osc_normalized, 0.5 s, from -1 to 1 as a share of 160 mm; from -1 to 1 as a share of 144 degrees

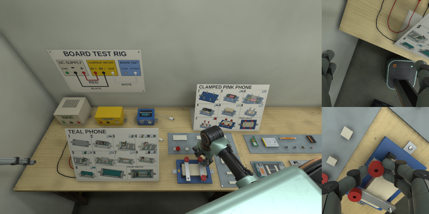R 349 -328 57, 0 0 -100, -95 -31 0, 23, tips 0 -21 146, 12 19 146, -12 20 146. L 466 408 309, 17 0 -98, 0 -100 0, 126, tips 0 75 145, 12 -74 147, -12 -74 147. Base. Head -20 49. Camera 126 -26 833, 61 -22 -76, -34 -94 0

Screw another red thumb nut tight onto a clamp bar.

[-0.006, 0.009, 0.002, -0.001, -0.002, 0.334, 0.61, 0.000, -0.007, 0.000, 0.000, 0.000, 0.000, 0.000, 0.000, 0.000, 0.000, 0.000, 0.000, 0.000, 0.000, 0.000, -1.00, 0.000, 0.000, 0.000, 0.000, 0.000, 0.000, 0.000, 0.000, 0.000, 0.000, 0.000, 0.000, 0.000, 0.000]
